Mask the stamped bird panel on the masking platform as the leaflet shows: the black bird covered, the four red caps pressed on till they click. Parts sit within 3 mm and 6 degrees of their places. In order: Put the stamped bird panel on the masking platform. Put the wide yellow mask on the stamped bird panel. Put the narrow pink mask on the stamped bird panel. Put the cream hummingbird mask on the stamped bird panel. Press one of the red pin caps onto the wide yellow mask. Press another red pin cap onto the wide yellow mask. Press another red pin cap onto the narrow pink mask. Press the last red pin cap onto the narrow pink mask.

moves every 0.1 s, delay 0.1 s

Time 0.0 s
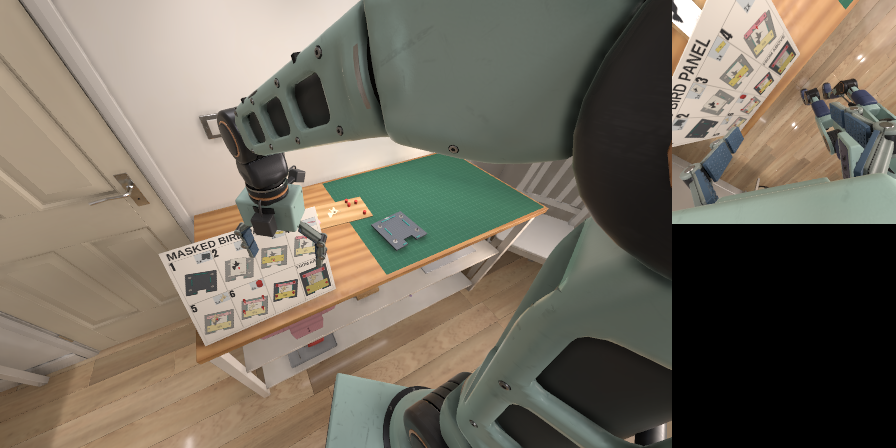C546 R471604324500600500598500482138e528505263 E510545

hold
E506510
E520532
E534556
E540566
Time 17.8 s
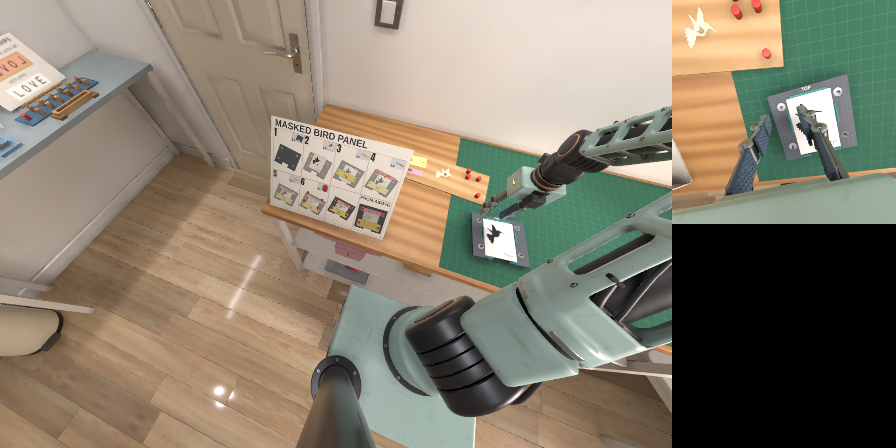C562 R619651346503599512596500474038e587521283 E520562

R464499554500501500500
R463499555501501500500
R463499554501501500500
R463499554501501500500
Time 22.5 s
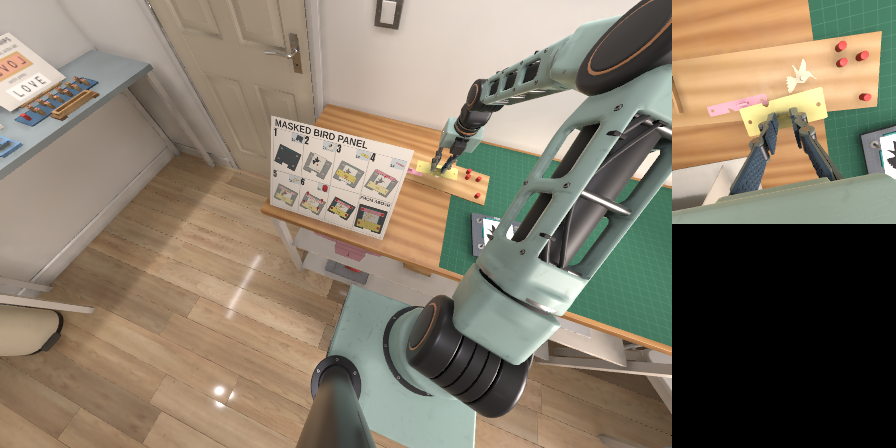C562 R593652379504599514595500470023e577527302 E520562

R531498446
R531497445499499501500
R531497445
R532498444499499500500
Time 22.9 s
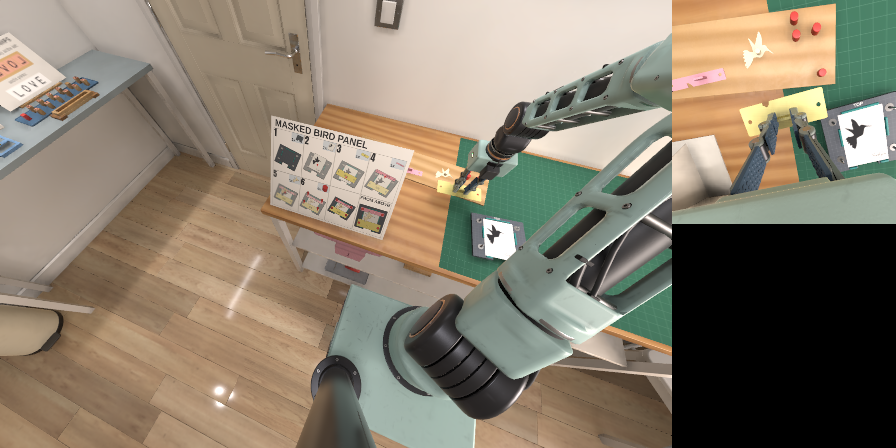C562 R606650356503599514596501472023e583520287 E520562

R531498445500498500500
R531498445
R530499447
R528502450499499500500
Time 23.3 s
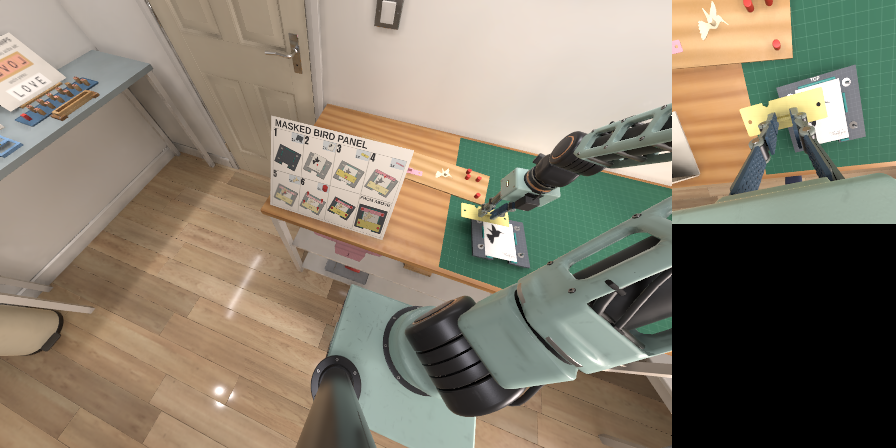C562 R619650332503599514597501474023e587515271 E520562

R526505454
R520510464
R515515472
R510517482
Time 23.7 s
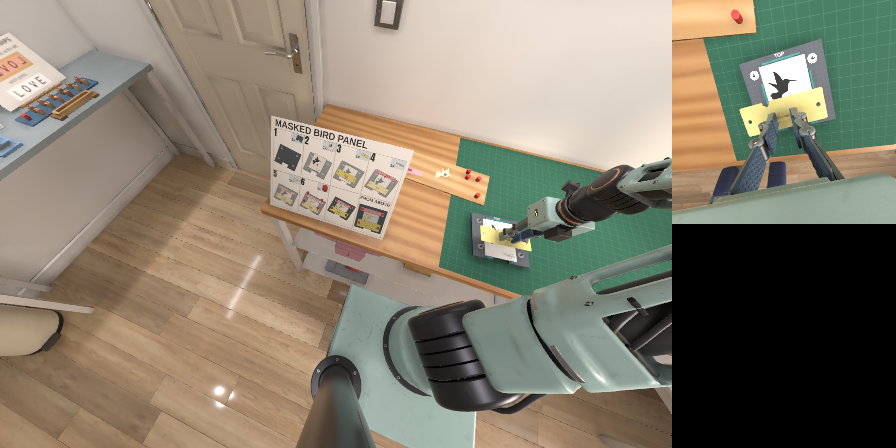C562 R629654315503599514597501475023e592516262 E520562

R506516490
R502513496
R500508499
R500504500
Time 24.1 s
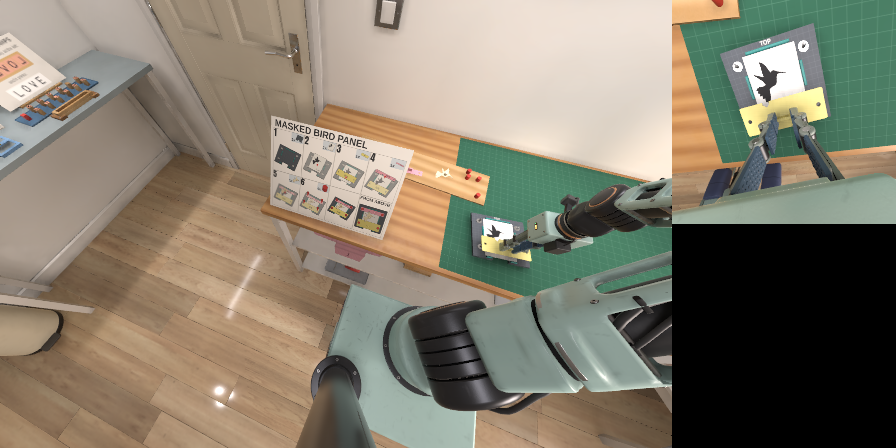C562 R630659312503599513597501475023e595519263 E520562

hold
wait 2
R500499500500499500500
hold
R500500500
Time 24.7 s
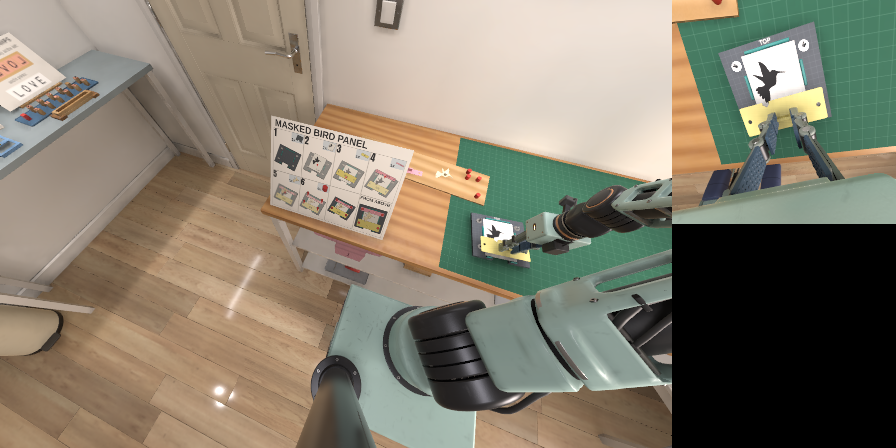C562 R630660312503599513597500475023e595519263 E520562

hold
hold
R500502501
R501504501499500499500
R501505501
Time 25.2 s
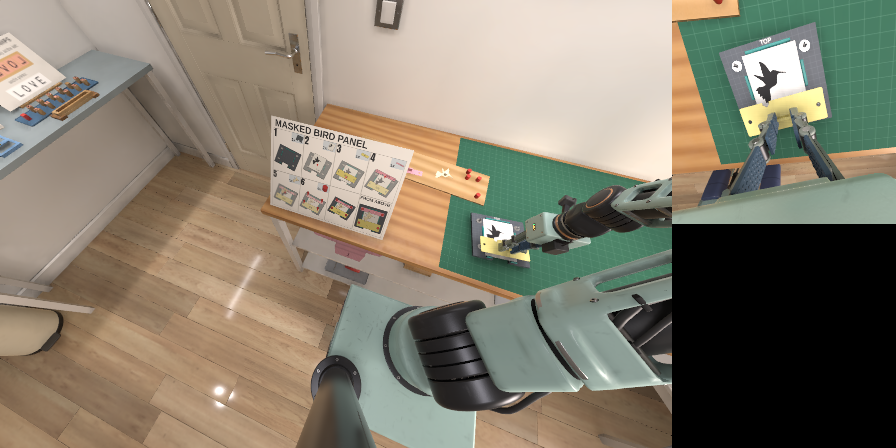C562 R630661313503599513597500475023e596520264 E520562

R500504501
R500504500
R500504499
R500504500
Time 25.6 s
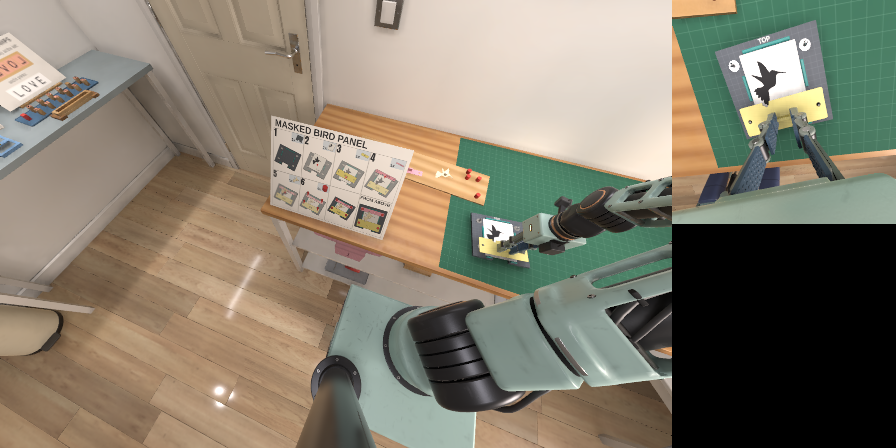C562 R631662313504599512597499475023e596521265 E520562

R500505500
R500505500
R500504500
R500503500
